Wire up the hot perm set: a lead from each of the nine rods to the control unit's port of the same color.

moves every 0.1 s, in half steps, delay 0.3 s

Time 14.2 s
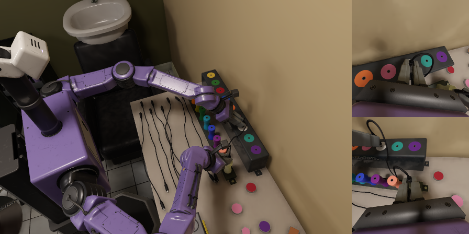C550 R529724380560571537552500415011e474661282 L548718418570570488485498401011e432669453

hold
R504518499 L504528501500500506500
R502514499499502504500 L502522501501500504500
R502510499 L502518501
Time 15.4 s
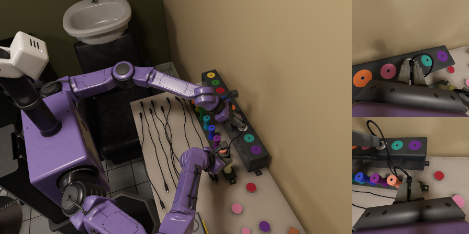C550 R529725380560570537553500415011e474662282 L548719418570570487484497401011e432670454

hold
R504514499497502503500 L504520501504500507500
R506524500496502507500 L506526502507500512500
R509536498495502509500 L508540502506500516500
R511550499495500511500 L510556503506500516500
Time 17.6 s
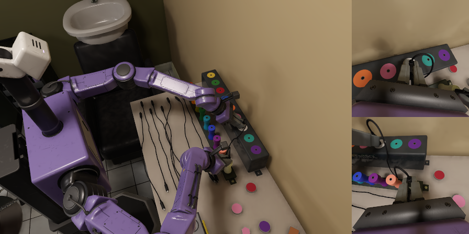C550 R529726380560571536552500415011e475662283 L548720418569572489485500401011e432670452

R498496499501500498509 L498502499
L498502499
R497502497 L496498501
R493494494 L480480505
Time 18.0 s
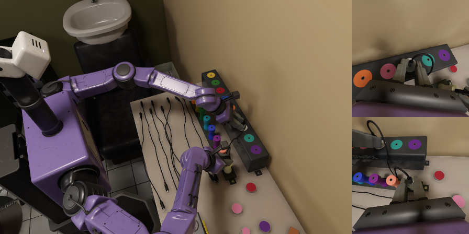C550 R529725380560571537552500415021e475661283 L548719418569572489485500401038e432669452

R484482489 L459458507
R473470484 L432430512e465422575
R464460482e476508468 L411410515501500502500
R458456478498498499500 L395400519509506511500
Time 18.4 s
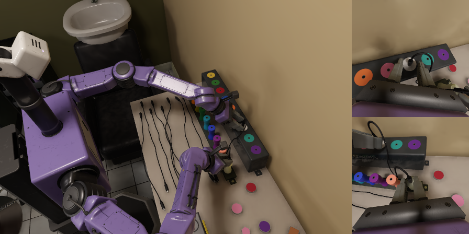C550 R528725379560571536552500414020e474661281 L546717418569572489485500401038e431667456

R459456476493494502500 L388404523518514524500
R459460476478482504500 L385424534528522535500
R461464477462470508500 L387448547531526544500
R461470477449462511500 L392472559533528546500
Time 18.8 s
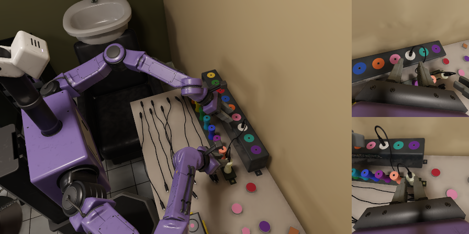C550 R522718376560571536553499415020e470662276 L531703421566575491482503402038e423652467

R460476480443458511500 L398488569533528546500
R458488486440456513500 L404500575533528545500
R457500492439454512500 L409506581533528545500
R463514500439454512500 L414514584533526545500
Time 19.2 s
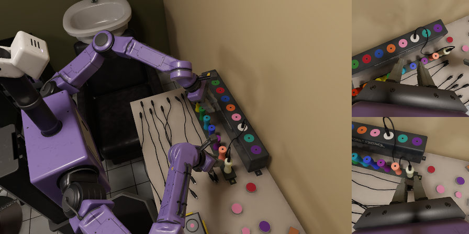C550 R516713372551581529567484427020e468659275 L515696429546588497467514407038e416642472

R469526508439454512500 L418520587531526544500
R478536513439456512500 L421526588531526544500
R484540514439456512500 L425530591531526544500
R488542513439456512500 L429536592533526545500
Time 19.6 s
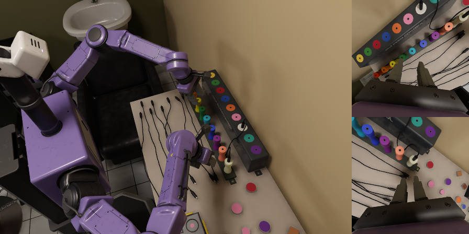C550 R511713371542590514581470451020e471652281 L503697440528596507452520414038e413638473

R490542512440454513500 L433540591533526545500
R493542510440454513500 L438546589533526545500
R495542509440454513500 L444550590534526543500
R497540510440456513500 L449556587534526543500
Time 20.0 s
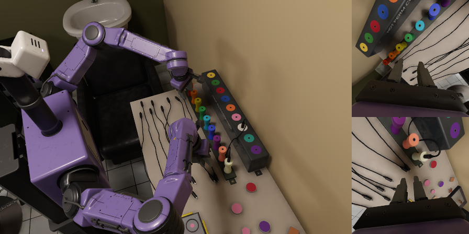C550 R508719373535593493592464483020e476643296 L491702454508598521437521426038e410635474

R500540508440456513500 L453562587532526542500
R502540507441456511500 L459566582532526542500
R505540505441454511500 L463570579532526542500
R507540504441454511500 L471576573534526543500
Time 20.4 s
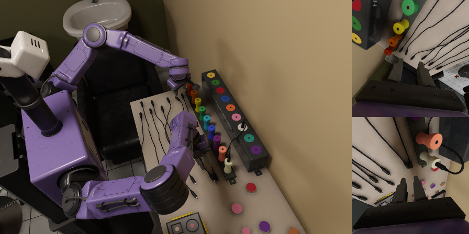C550 R507727375534589468594472521020e480638319 L481712469488591540421516441038e412635471

R507542504441456511500 L477584568532524540500
R509542505452464509500 L485594560526520532500
R509544505467474507500 L494598552519514522500
R509540505482486503500 L501592540
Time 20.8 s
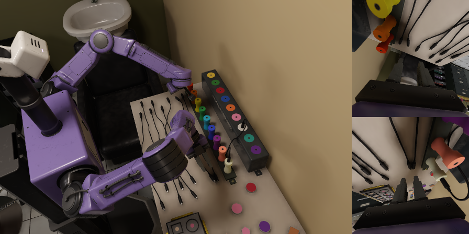C550 R508732376538579452587487547020e479638333 L477722480477580555412507453038e416638468

R507532504 L506576524505504505500
R504524501 L506552514
R502514501 L505530505
hold
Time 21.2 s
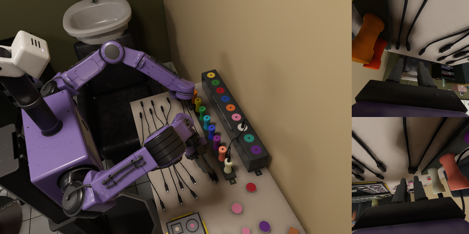C550 R510739376542571444580500560020e478642346 L476736488472571564408500460038e423648465

hold
L500502500
hold
hold
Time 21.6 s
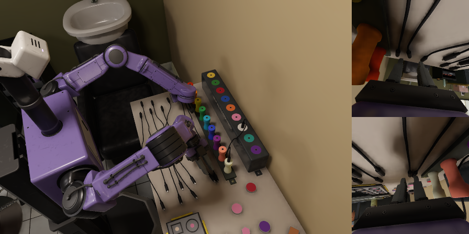C550 R510741376543571444580500560020e479644347 L476742489472571565408500460038e425654465

hold
R500512500
R500522500
R500530500
R500530500
R500524500
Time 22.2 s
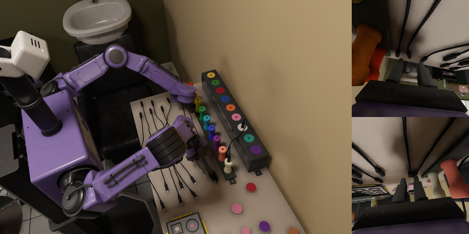C550 R510742377543571444580500560020e479644347 L476742489472571565408500460038e425654465

R498518499
R491510495
R480506490
R473502486500502500500
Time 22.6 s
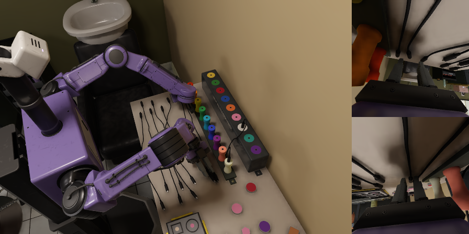C550 R510747377543571444580500560020e480647349 L476742489472571565408500460038e425654465

R471500486500506500500
R474500489500512500500 L501500498
R481500493500520500500
R489500495500526500500
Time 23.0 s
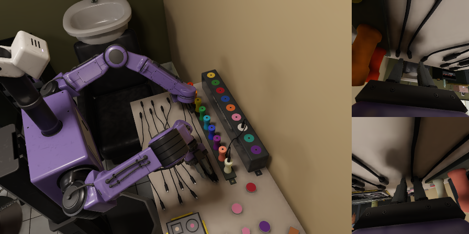C550 R507748375542571443580500560020e480648348 L476742489472571565408500460038e425654465

R495498496499530502500 L502500499
R499488496499524502500 L503500497
R506476493
R521468483
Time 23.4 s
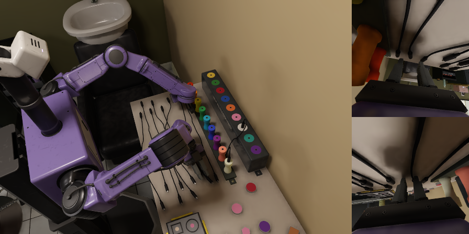C550 R504748374537571439586500551020e480648349 L477742489472571565408500460038e425654465

R535464472 L501498498
R532474474 L501498498
R521484483
L501500498
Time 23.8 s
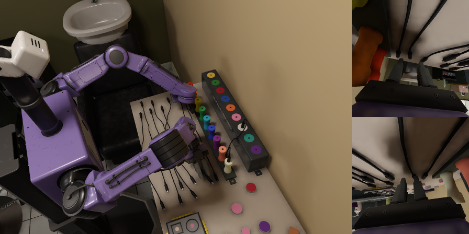C550 R506744372531571437590500544020e480648348 L477742488472571565408500460038e425654465

hold
hold
hold
R502502501501490498500 L495506503500498500500
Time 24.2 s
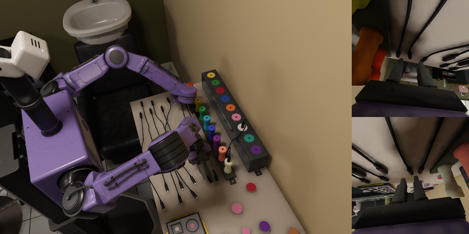C550 R509742370531571437590500544020e480645344 L477742488472571565408500460038e425654465

R504506501501480498500 L492512506500494500500
R504510501500474500500 L492518506
R503514503500474500500 L495522505
R504522501 L498522501
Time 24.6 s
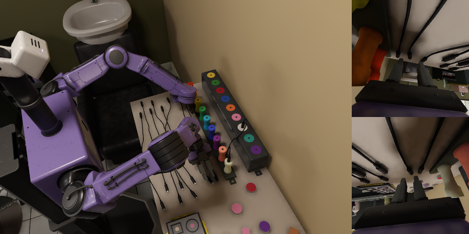C550 R510742370533571438588500547020e480645344 L477742488471571565409500459038e425654465

R502526501500490500500 L500522500
R500528500 L500520500
R500524500 L500516500
hold
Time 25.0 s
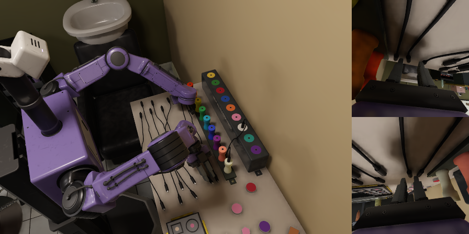C550 R510744370540571442583500556020e480645344 L476745489470571564409500458038e426656465

hold
R500502500 L500502500
hold
hold
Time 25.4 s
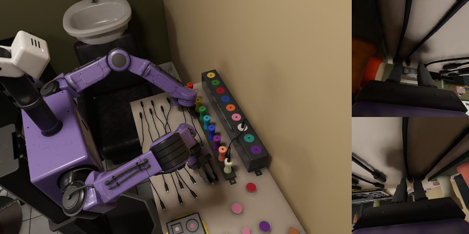C550 R510748370541571442582500557020e481647345 L476748489470571564409500458038e426658465

R500500500500500500480 L500502500500500500462
hold
hold
hold
hold
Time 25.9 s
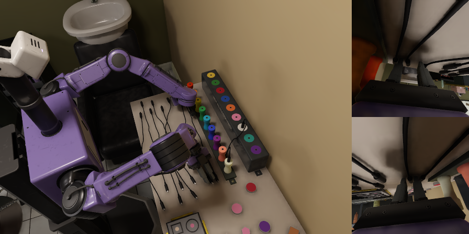C550 R510748370541571442582500557012e481647345 L476748489470571564409500458033e426658465

hold
R499480502502502499500 L499474496497498497500
R497462503509508498500 L500444492494494492500
R495442505524518494500 L507414481487486480500
R492434506542530491500 L515402469478478467500
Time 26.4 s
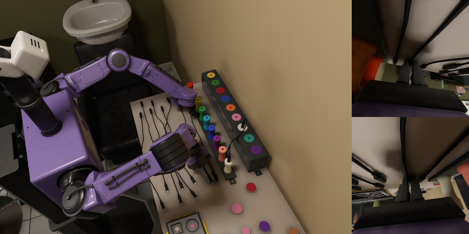C550 R510748370541571442582500557011e481647345 L476748489470570564409500458012e426658465

R495430509553540488500 L526402458473472457500
R501432513560544487500 L539408451470468452500
R503432518561546488500 L550416446468468450500
R507434519561546488500 L560422442468466450500
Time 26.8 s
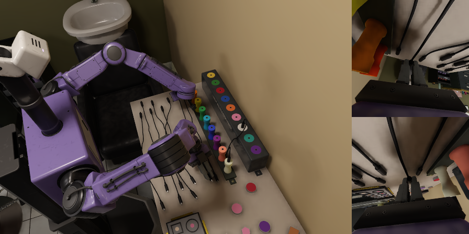C550 R510741371538575447586493551011e481642338 L477738487473576559412505453012e422650468

R509432521561546488500 L566428435468466450500
R512432524561546488500 L571432432469466448500
R517432528562546486500 L576438430467468447500
R519434530562546486500 L579442431467468447500
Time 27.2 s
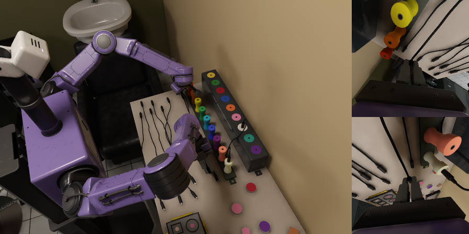C550 R510730373533588465594474523011e480639321 L484724479487590541425518437012e415643474

R524434532562546486500 L584448430466468449500e493504509
R528436535561546488500 L586454429466468449500
R532438536561546488500 L589458427467468447500
R535440539561546488500 L592462424467468447500
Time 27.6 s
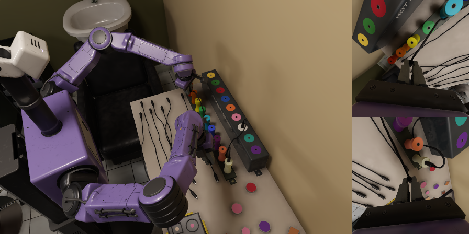C550 R512720377533594487593465489011e478640306 L495714468507597525444524421012e413643477

R540446544562546486500 L594468424467466447500
R544454550562546486500 L594474424467466447500
R548472553562546486500 L595480427467468447500
R546496550562544486500 L596486425469468448500
